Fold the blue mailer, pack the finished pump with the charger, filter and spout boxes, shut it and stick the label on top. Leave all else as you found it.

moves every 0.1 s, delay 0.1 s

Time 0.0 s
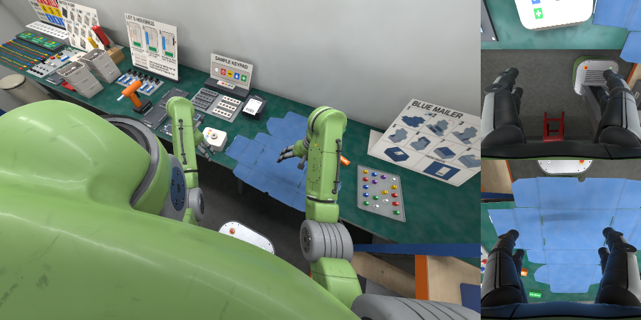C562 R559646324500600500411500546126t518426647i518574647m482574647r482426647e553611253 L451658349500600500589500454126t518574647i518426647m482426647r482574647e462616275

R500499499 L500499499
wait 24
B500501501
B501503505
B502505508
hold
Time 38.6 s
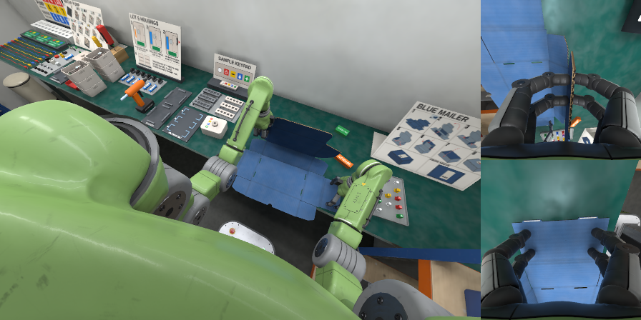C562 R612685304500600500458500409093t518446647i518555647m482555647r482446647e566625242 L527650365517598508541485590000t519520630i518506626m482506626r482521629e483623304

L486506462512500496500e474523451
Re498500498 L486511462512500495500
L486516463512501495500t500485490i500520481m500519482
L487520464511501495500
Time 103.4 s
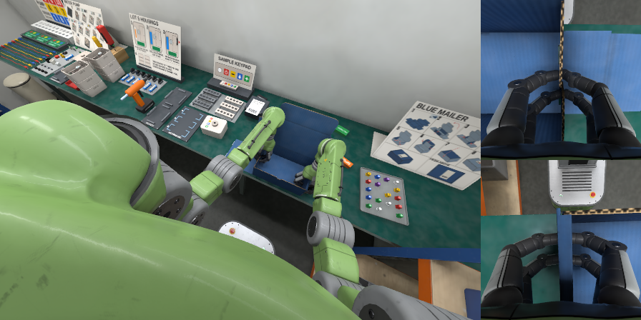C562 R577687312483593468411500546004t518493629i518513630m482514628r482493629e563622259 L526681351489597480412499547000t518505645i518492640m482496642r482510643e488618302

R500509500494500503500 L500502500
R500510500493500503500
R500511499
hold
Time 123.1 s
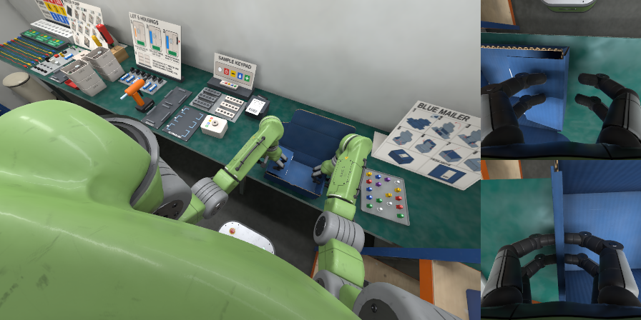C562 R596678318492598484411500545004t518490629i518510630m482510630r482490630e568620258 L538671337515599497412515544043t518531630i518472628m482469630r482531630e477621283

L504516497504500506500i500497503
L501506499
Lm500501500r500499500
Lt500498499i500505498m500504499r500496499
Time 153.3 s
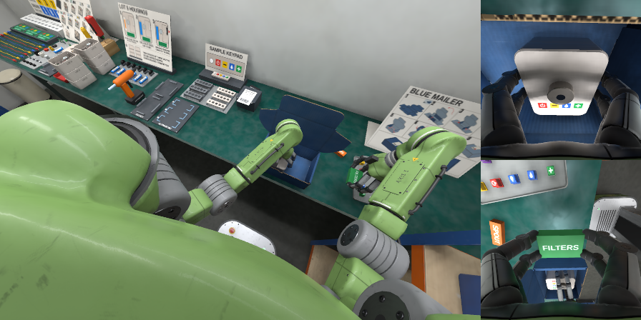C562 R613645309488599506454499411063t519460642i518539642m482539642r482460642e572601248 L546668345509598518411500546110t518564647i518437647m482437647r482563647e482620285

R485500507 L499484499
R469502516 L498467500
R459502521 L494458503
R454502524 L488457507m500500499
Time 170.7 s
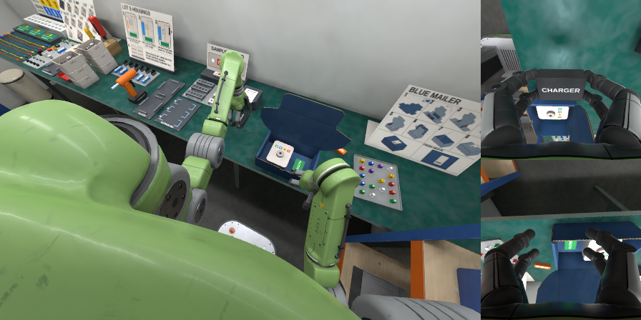C562 R563644302514595528411500546078t519453646i518547647m482547647r482453647e550627221 L501643382512599494545500589064t518540643i518460643m482460643r482541643e475603315

L500498498500501500500
hold
hold
L500499498
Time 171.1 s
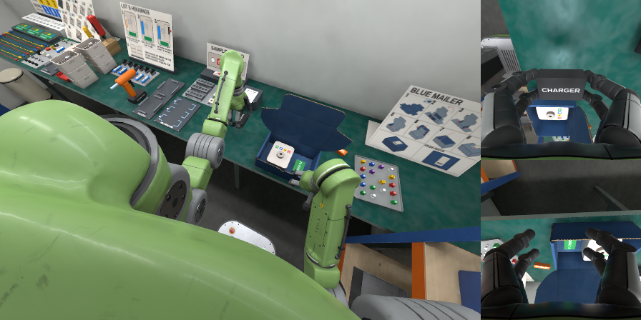C562 R563644301514595527411500546078t519453646i518547647m482547647r482453647e550627220 L501643381512599493546500589064t518540643i518460643m482460643r482541643e475603314

hold
hold
R513496504498490497500t500498500i500502500m500502500r500498500 L505496483
R528492509496479495500t500493500i500508500m500508500r500492500 L511492465
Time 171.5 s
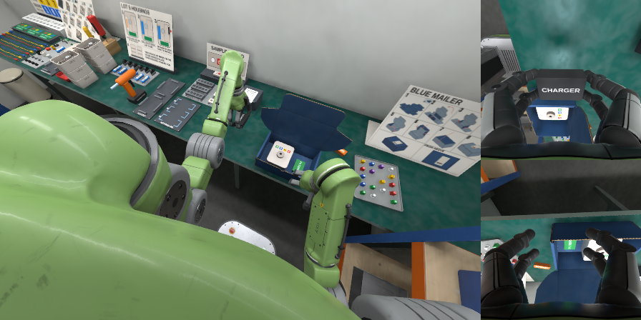C562 R564644302514595527410500544078t519452646i518547647m482547647r482453647e550627220 L501643380512599493546500589064t518540643i518460643m482460643r482541643e475603314

R536490511495474494500t500489500i500512500m500512500r500488500 L515490454
R539489512494472493500 L518490449
R540489514494470492500 L521491450499501500500
R540489515495470492500 L526494454
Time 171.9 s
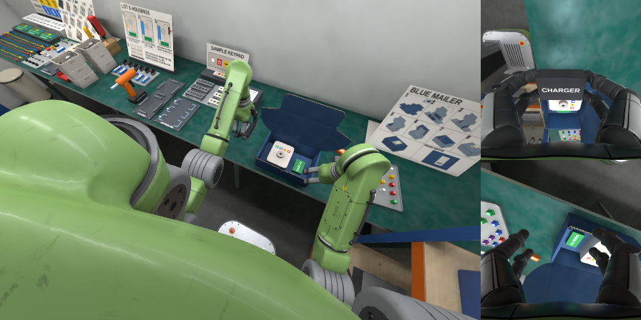C562 R580640308512596524401511505100t519442646i518558647m482558647r482442647e552621229 L508639361512599495546499589064t518540643i518460643m482460643r482541643e474603299

R541489515495470492500 L536500463e507504484
R540489515495470492500 L545505473
R540489515495469493500 L551508481
R539490516495469493500 L553510485
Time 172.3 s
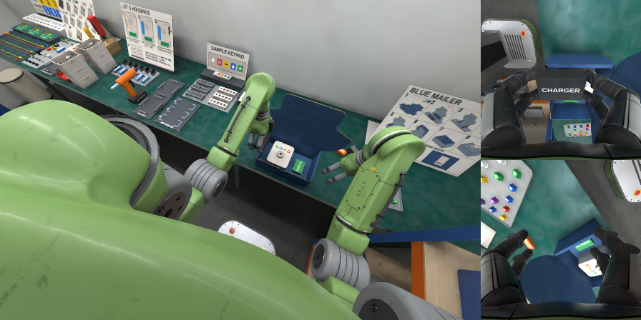C562 R598636315512597521411520459102t519441646i518559647m482559647r482441647e559613240 L525640347512599494547500588064t518540643i518460643m482460643r482541643e477604291

R536493517495470493500 L553510486
R531497519495470493500 L552510486
R524502522495469493500 L551510486
R518506526495469494500 L551510486
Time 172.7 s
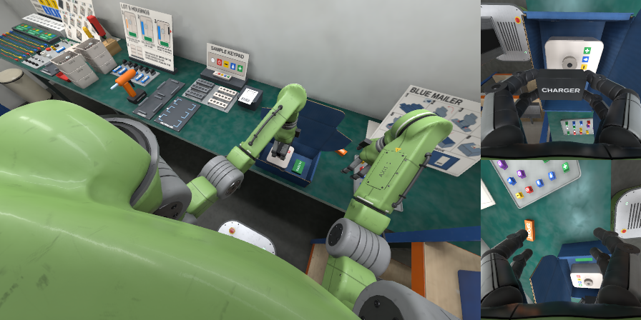C562 R612635322511598517441521422102t519441646i518559647m482559647r482441647e567605250 L548645341511599493547501588064t518540643i518460643m482460643r482541643e487606293

R514511529495470494500 L547514487
R510514531496470494500 L541520489
R508516532496469495500 L527527493
R507516532496469495500 L513532496
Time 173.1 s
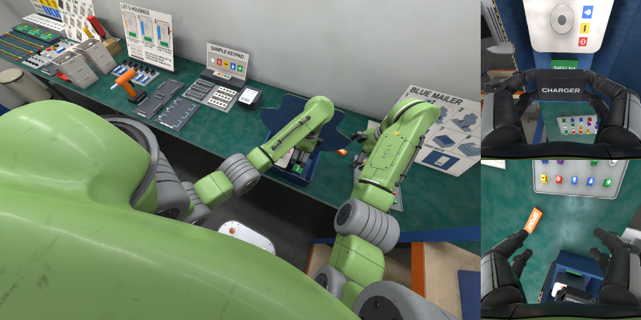C562 R618640335511598514484516402102t519441646i518559647m482559647r482441647e573601261 L568652336511599493547501588064t518540643i518460643m482460643r482541643e499607296

R506516532496469495500 L504532498
R506516532496469496500 L499530499
R507516532496469496500 L498524500
R507516531496469496500 L498518500
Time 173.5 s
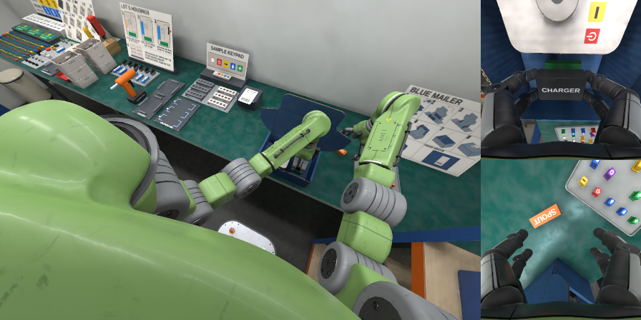C562 R622648349510599511531507405102t519441646i518559647m482559647r482441647e578596273 L570666335512599493547501588064t518540643i518460643m482460643r482541643e500613295

R506514528497472496500 L499510499
R504511522498478497500e508491523 Le500501500
R501506513499487498500
hold
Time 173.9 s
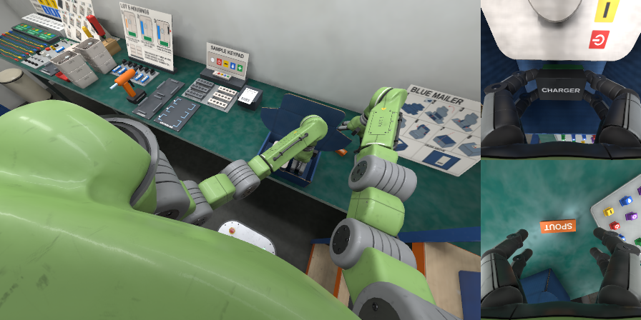C562 R625654359510599508564500423102t519441646i518559647m482559647r482441647e583589285 L570669335512599493547500588064t518540643i518460643m482460643r482541643e499614294

hold
hold
L499499500
hold
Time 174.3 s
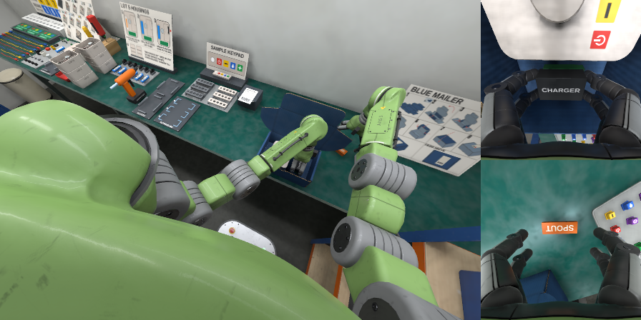C562 R625653360511599509565500424102t519441646i518559647m482559647r482441647e583589286 L570669335512599493547500588064t518540643i518460643m482460643r482541643e500614295

L499500501
R498499499 L498500501
R497499499
hold
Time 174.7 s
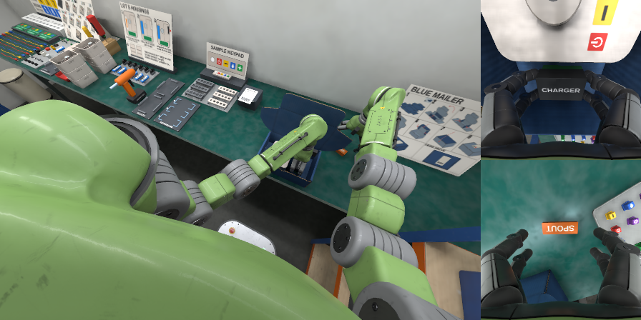C562 R625654360510599509565500424102t519441646i518559647m482559647r482441647e583589286 L570669336512599493547500588064t518540643i518460643m482460643r482541643e499614295

hold
hold
R501514501 L499500500t500493499i500510499m500510499r500489499
R502530503 L499501500t500501500i500501500m500501500r500499500
R502537504 Lt500501502i500499502m500499502r500501502
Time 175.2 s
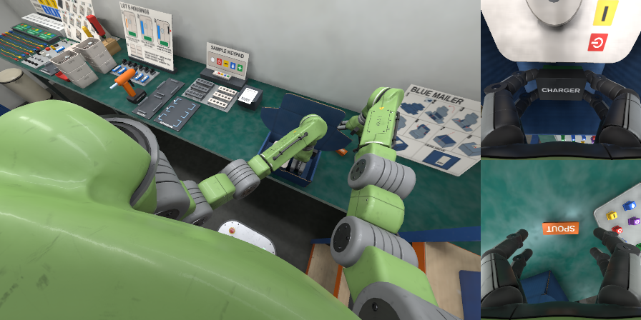C562 R625656361511599509565500424102t519441646i518559647m482559647r482441647e583589287 L570669336512599493547500588065t518540643i518460643m482460643r482541643e500614295

R501537503 Lt500501503i500499503m500499503r500501503
R500531501 L499499499500501500500t500501503i500498503m500498503r500501503
R499522500 Lt500502502i500498502m500498502r500502502
R499511499 Lt500504501i500496501m500496501r500504501
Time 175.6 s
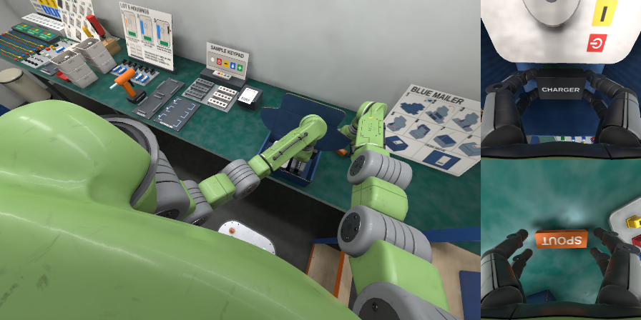C562 R626672362510599508565499424102t519441646i518559647m482559647r482441647e585591290 L570670336512599493547500588070t518543645i518457646m482458646r482543646e499614295

Li500497500
Lm500497500
Lt500502500
Rt500507500i500497500m500498500r500503500 L500498500i500499500
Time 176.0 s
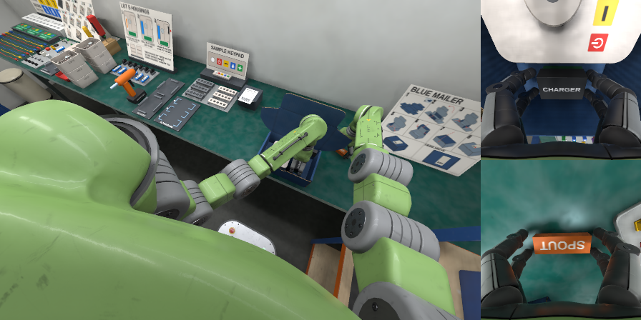C562 R627675363510599509565500424102t519441646i518559647m482559647r482441647e586591291 L570670336512599493548500588077t518546646i518453647m482454647r482547647e500614295

Rt500513500i500492500m500492500r500508500 L499487499
Rt500514499i500488500m500488500r500512500 L499475499
Rt500508500i500488500m500488500r500513500 L499465500
Ri500501500m500487498r500513498 L499462500
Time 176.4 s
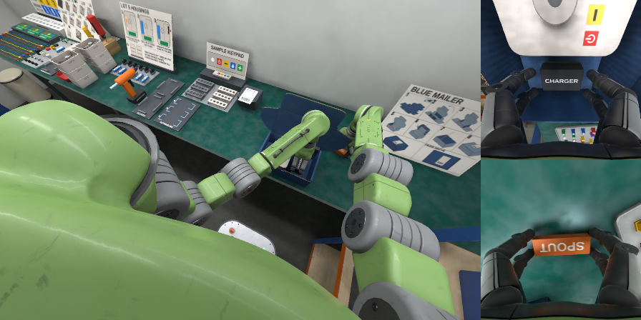C562 R627675363510599509565500424080t519454646i518550647m482553646r482447646e586591291 L570663336512599493548500588079t518548646i518453647m482453647r482547647e500612295

Rt500501500m500497499r500501500 L500468500
Rt500503498m500501501r500500501 L500477499
R498500498t500499499i500498500m500496502r500505502 L499488499
Rt500498501i500488500m500486501r500513501 L499496500
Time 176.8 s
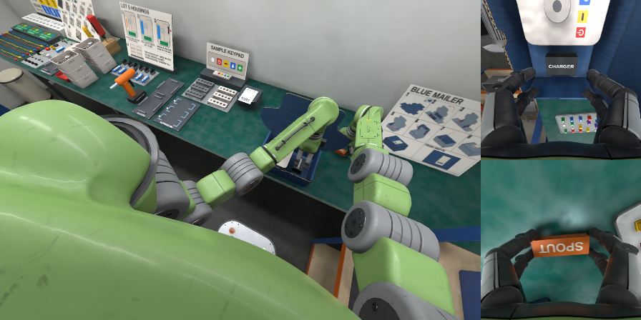C562 R626675363510599509565500424079t519457645i518553647m482552646r482449646e586591291 L570650336513599494547500588079t518548646i518453647m482453647r482547647e501606296

Rt500507501i500476498m500475498r500525498
Rt500512500i500474497m500471497r500529497
Rm500479497 L499500499
Rm500490499
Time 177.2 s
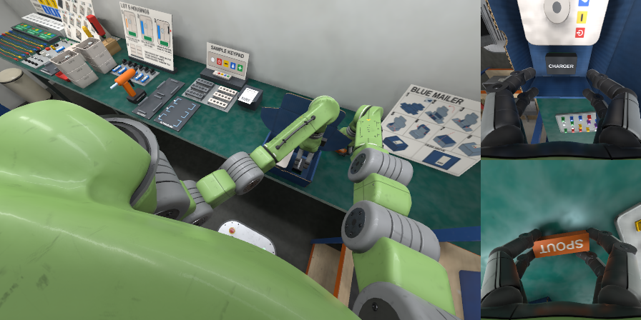C562 R626675363510599509565500424067t519465646i518547646m482529645r482452646e586591291 L570650336512599493548500588079t518548646i518453647m482453647r482547647e501605296

hold
Ri500477498
R499499498500500500500
hold
hold
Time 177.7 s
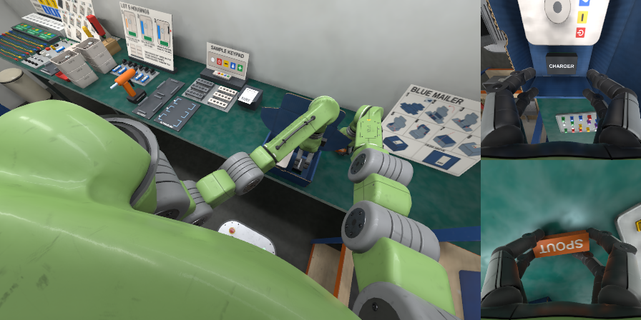C562 R626675363510599509565501424064t519467645i518547646m482526645r482452646e586591291 L570650336512599493548500588079t518548646i518453647m482453647r482547647e501605296

hold
hold
hold
hold
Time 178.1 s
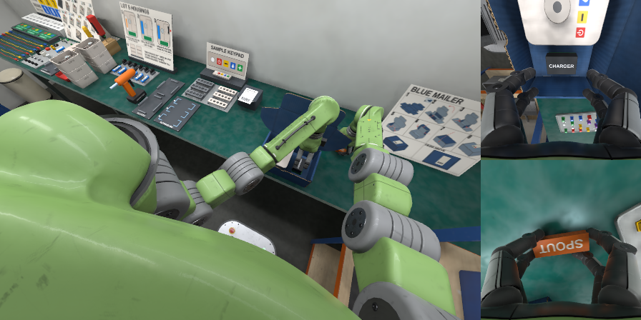C562 R626675363510599509565501424064t519467645i518547646m482525645r482452646e586591291 L570650336512599493548500588079t518548646i518453647m482453647r482547647e501605296

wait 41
Le503506502
hold
hold
R498499498
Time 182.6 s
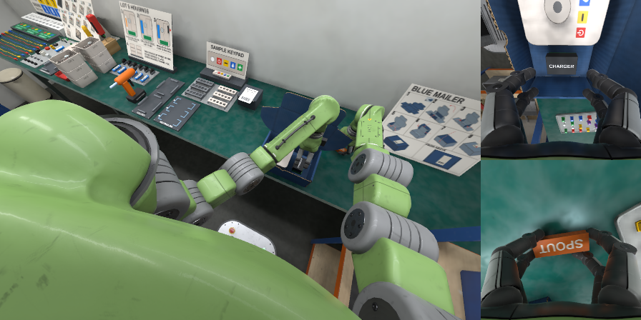C562 R626674363510599509565501424064t519467645i518547646m482525645r482452646e586591291 L570649336512599493548500588079t518548646i518453647m482453647r482547647e501606296

hold
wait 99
R499498498t500497501i500481499m500501500r500523498 L486496505t500494497i500505497m500505497r500495497
R499496498t500499500i500478498m500498499r500526497e500504499 L472494511t500489491i500511489m500510489r500489489
R498493498t500501500i500477498m500497499e499507498 L462493515t500488487i500512486m500512486r500488486
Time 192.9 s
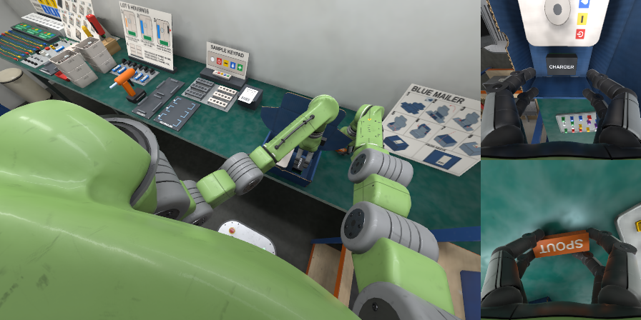C562 R626674363510599509565501424064t519467646i518547646m482526645r482452646e585591291 L568649337512599493548500588076t518546646i518454646m482454647r482546646e500606296

R498489498r500527497e499506499 L457491517t500488487i500512487m500511487r500488487
R498485498e499502499 L455490518t500491493i500511493m500511493r500489493
R498484498 L455491518t500494497i500511497m500511497r500489497
R499482498 L455492519501500502500i500506499m500509499r500494499
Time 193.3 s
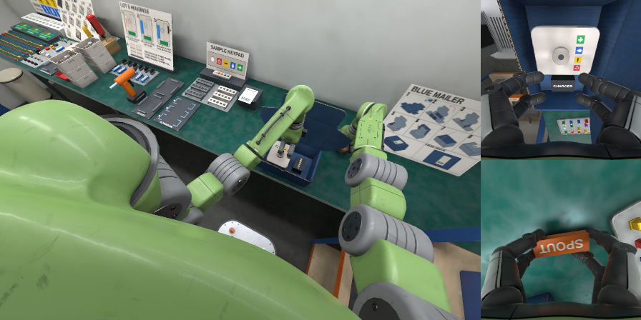C562 R626671363510599509565501424064t519467646i518547646m482526645r482452646e585595289 L550646344513599493547500588044t518530632i518470631m482470632r482530632e490607296

R499482498 L456493521503500502500t500497499i500505499r500494499
R499484499 L457494523504500503500t500496500i500503500r500497500
R499487499 L457495524505499504500t500495500
R499492498 L459495524506499504500t500496499i500501499m500502499r500499499
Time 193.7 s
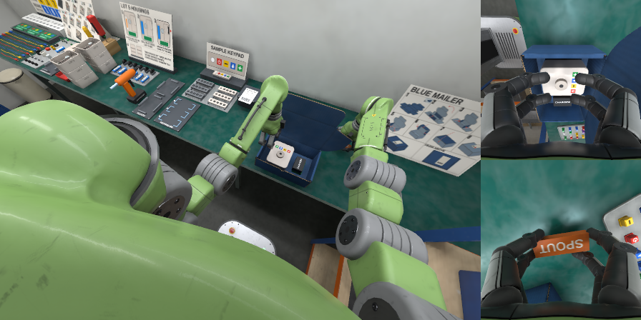C562 R626664363510599510565501424064t519468646i518547646m482526645r482452646e584595288 L531643354511599497547498588032t518526631i518477630m482478631r482522630e482607296

L461496523507499504500t500495498i500505497m500506497r500495497
L468496518506499504500t500501500i500501500m500501500r500499500
L477497513504500503500t500498500i500505499m500504499r500495499
L488499506502500502500t500500501i500498502m500497502r500502502
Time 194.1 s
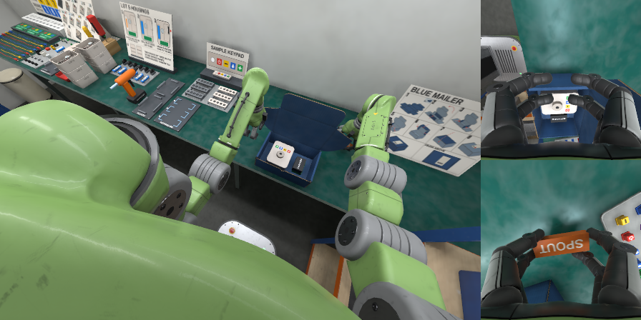C562 R626662363510599509565501424064t519468646i518547646m482526645r482452646e584594288 L515642364506600506546492588024t518521629i518481629m482482629r482519629e478609297

L496499501r500502501
Lm500497501
hold
hold
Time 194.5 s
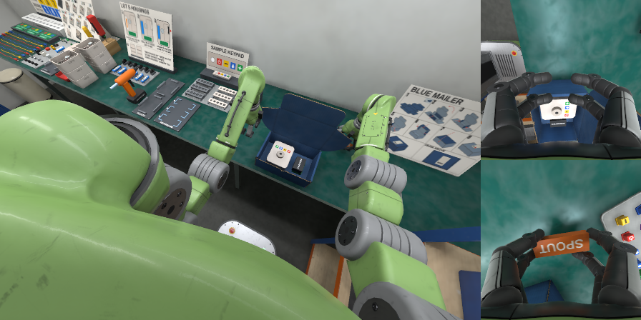C562 R626663363510599509565501424064t519468646i518547646m482526645r482452646e584594288 L512641366504600507546491588025t518521630i518479631m482479631r482520630e477609297

hold
L500500498
R500498498
hold
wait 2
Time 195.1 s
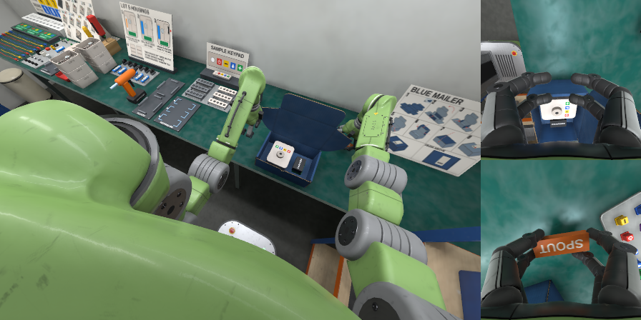C562 R627662363510599509565501424064t519468646i518547646m482526645r482452646e584594288 L512641366504600508546491588026t518521630i518479631m482479631r482521630e477609297

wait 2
R502488486
R505476472
R506469462500501500500
R506466457500504500500
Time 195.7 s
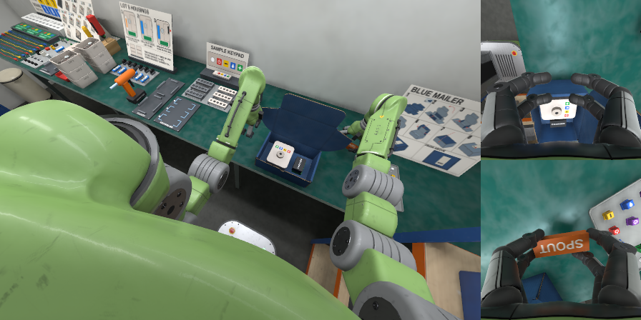C562 R628656355510599510565501424064t519468646i518547646m482526645r482452646e584598283 L512642365504600507546492588026t518521630i518479631m482479631r482521630e477609297

R502470453499510501500
R496476451498517501500
R490484450498523501500
R485490452499528500500
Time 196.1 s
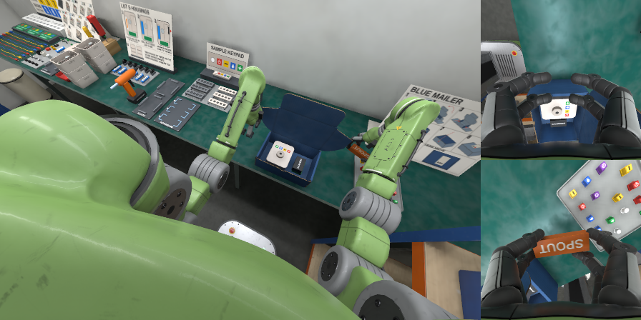C562 R628644335512599509550501413064t519468646i518547646m482526645r482452646e581604270 L512641366504600507546492588026t518521630i518479631m482479631r482521630e477609297

R479493457499530500500
R472495463498530501500
R461498476498529501500
R452501490498528501500
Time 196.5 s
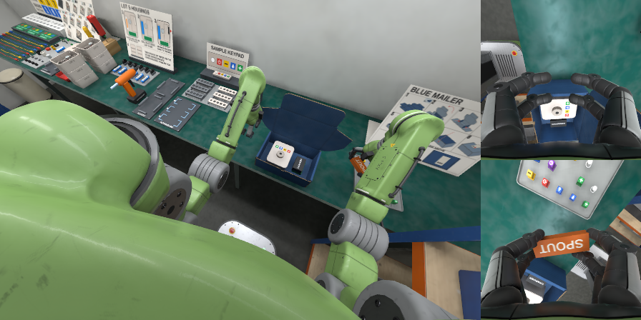C562 R618641318514599503508502400064t519468646i518547646m482526645r482452646e572609257 L512641366504600507546492588026t518521630i518479631m482479631r482521630e477609298

R447503500498525501500
R445504506499523501500
R446505512499521501500
R448505519499519501500
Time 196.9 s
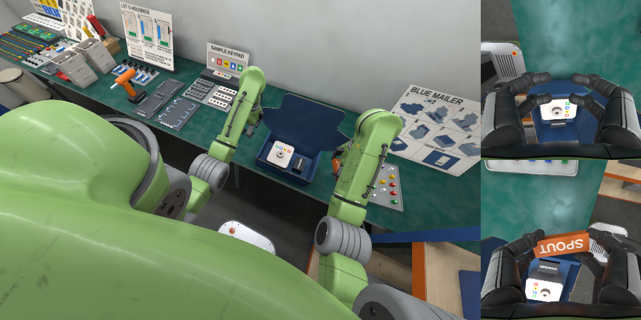C562 R595643318514599497472501404064t519468646i518547646m482526645r482452646e562610253 L512642366504600507546492588026t518521630i518479631m482479631r482521630e477609298

R453506526500515501500
R458509530500511501500 L500499499
R467516528500508501500 Le499493498
R476523522501505500500
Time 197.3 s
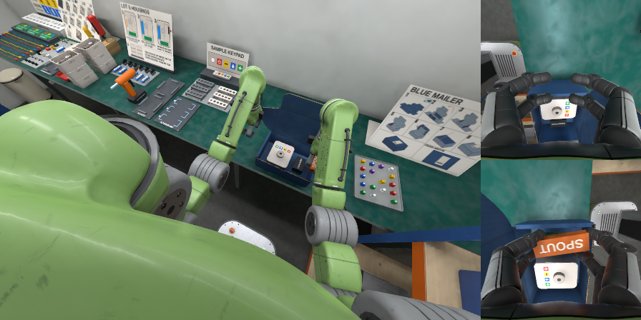C562 R576647330513599493452500412064t519468646i518547646m482526645r482452646e557609261 L512641366504600508546491588026t518521630i518479631m482479631r482521630e478609298

R487527511501503500500
R496528502
R500524499
R500518499
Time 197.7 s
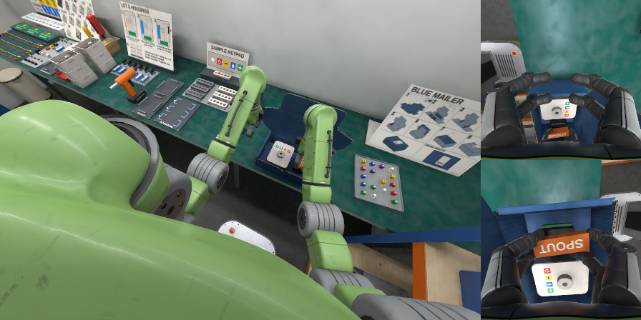C562 R571659334512599492449499414064t519468646i518547646m482526645r482452646e555617265 L512641366504600508546491588026t518521630i518479631m482479631r482521630e477607297

R500510498
hold
R500499499
hold
hold
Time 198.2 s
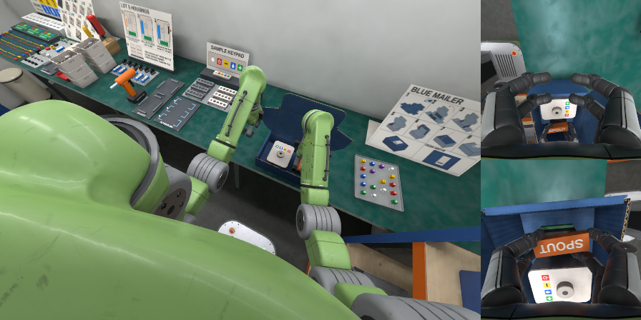C562 R571662334512599493449500414064t519468646i518547646m482526645r482452646e555621265 L512641366504600507546491588026t518521630i518479631m482479631r482521630e477607297

hold
R501499499
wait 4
R500500499t500499500m500497500r500526498
Rt500493501i500486500m500506502r500517500
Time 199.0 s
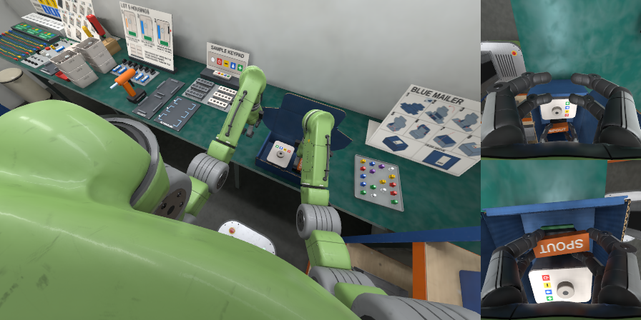C562 R571662334512599493449500414064t519468646i518547646m482526645r482452646e555621265 L512641366504600507546491588026t518521630i518479631m482479631r482521630e477607297

Rt500482502i500501501m500522503r500501501
Rt500477501i500510501m500531502r500491501
Rt500482500i500510500m500530500r500489500
R500499499i500509499r500489499
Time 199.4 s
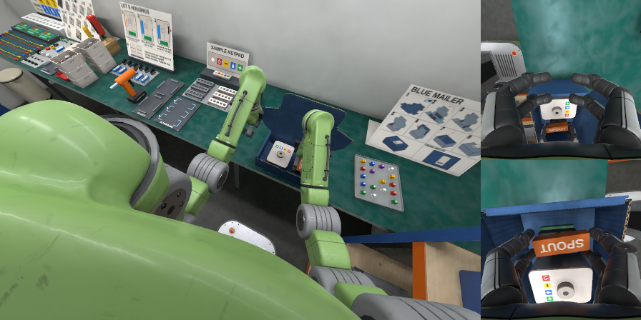C562 R571662334512599493449500414089t519448647i518553647m482549648r482448647e555621265 L512641366504600507546491588026t518521630i518479631m482479631r482521630e477607297

Ri500504499m500506498r500496499
Ri500501500m500500499
R500499499i500499500
hold
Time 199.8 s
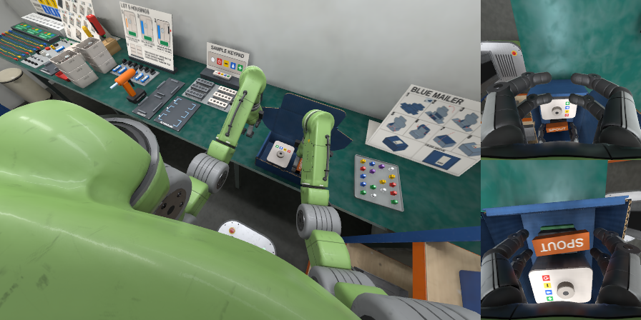C562 R571662334512599493449500414100t519442647i518559647m482559646r482442647e555621265 L512641366504600507546491588026t518521630i518479631m482479631r482521630e477607297

hold
hold
R500485499
R500470499
R500469499
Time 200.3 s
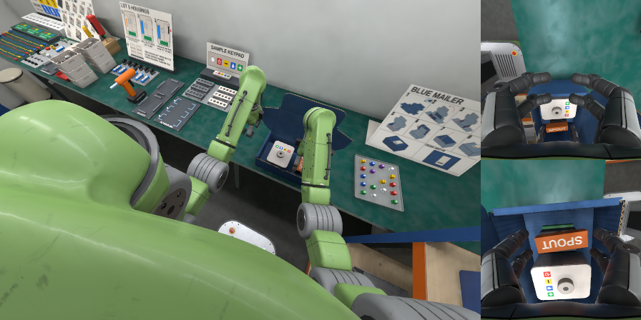C562 R571658335512599493449500414100t519442647i518558647m482558646r482442646e555619265 L512641366504600507546491588026t518521630i518479631m482479631r482521630e477607297

R500475498
R500485498
hold
hold
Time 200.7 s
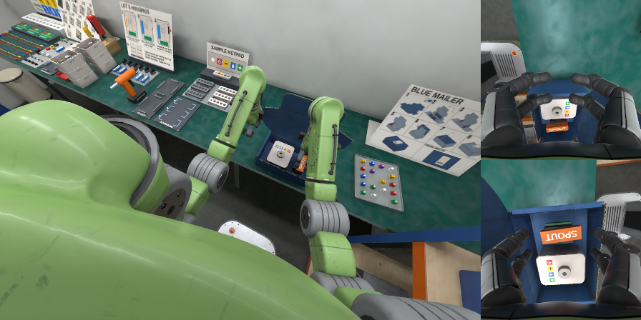C562 R571649334512599493449500414100t519442647i518558647m482558646r482442646e555612266 L512641366504600507546491588026t518521630i518479631m482479631r482521630e477607297

B499500500
B491500499
R499499499 B478501498
B469502497
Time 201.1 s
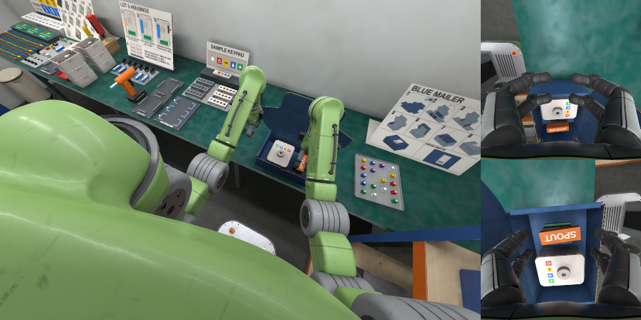C562 R571650333512599492449499414100t519442647i518558647m482558646r482442646e555611265 L512642365504600507546492588026t518521630i518479631m482479631r482521630e477607296

B472502497
B485501499
hold
hold
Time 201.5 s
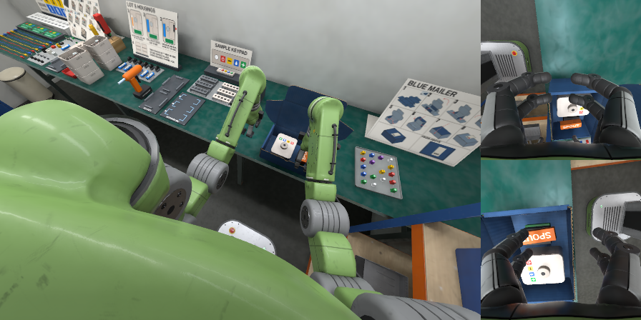C561 R572648336513599494449501414100t519442647i518558647m482558646r482442646e557612270 L513640368505600509546490588026t518521630i518479631m482479631r482521630e480607301

hold
hold
hold
hold
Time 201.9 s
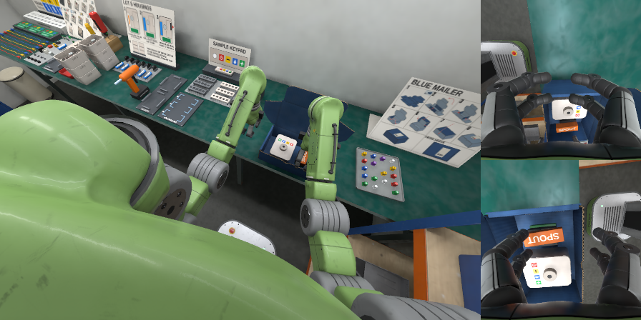C562 R571650334512599492449499414100t519442647i518558647m482558646r482442646e554611264 L512642365504600507546492588026t518521630i518479631m482479631r482521630e476607295

hold
hold
hold
R510488500501500501500t500501500i500498500m500496501r500503500 L508491507t500498500i500502500m500502500r500498500
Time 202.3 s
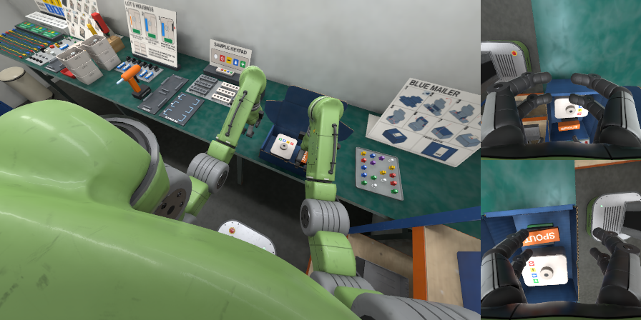C562 R571649335512599493449500414100t519442647i518558647m482558646r482442646e555611267 L512641366504600508546491588026t518521630i518479631m482479631r482521630e477607297

R519474498502499501500t500507500i500492500m500491501r500508500 L514480512t500497499i500503499m500503499r500497499
R526464497503499501500t500511500i500488500m500487500r500512500 L519473517t500498500i500502500m500502500r500499500
R529460498503499502500t500510500i500488500m500488499r500512499 L522470520t500498500i500503499m500503499r500497499
R531459499503498502500t500507500i500488494m500489494r500512494 L524469522t500500501i500500501m500500501r500500501
